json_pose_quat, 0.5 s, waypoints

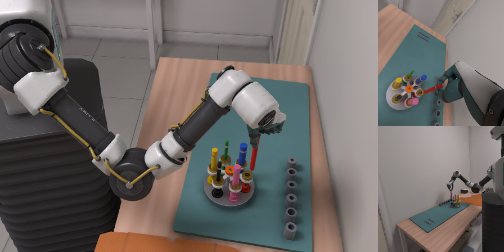R 523 -295 223, 1 -1 -100, 64 77 0, 2, tips 15 32 124, 17 54 126, 7 45 63, -10 42 56, -22 42 51. Base. Camera 191 -969 970, 16 70 -69, 97 -23 0
{"arm": {"position": [0.523, -0.295, 0.223], "rotation": [0.007, 0.339, 0.941, -0.003], "gripper": 0.002, "thumb": [0.015, 0.032, 0.124], "index": [0.017, 0.054, 0.126], "middle": [0.007, 0.045, 0.063], "ring": [-0.010, 0.042, 0.056], "little": [-0.022, 0.042, 0.051]}, "base": [0.000, 0.000, 0.000]}

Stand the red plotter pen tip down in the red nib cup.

{"arm": {"position": [0.514, -0.291, 0.212], "rotation": [0.002, 0.339, 0.941, 0.000], "gripper": 0.000, "thumb": [0.017, 0.038, 0.122], "index": [0.017, 0.048, 0.123], "middle": [0.007, 0.045, 0.064], "ring": [-0.010, 0.043, 0.056], "little": [-0.022, 0.042, 0.052]}}
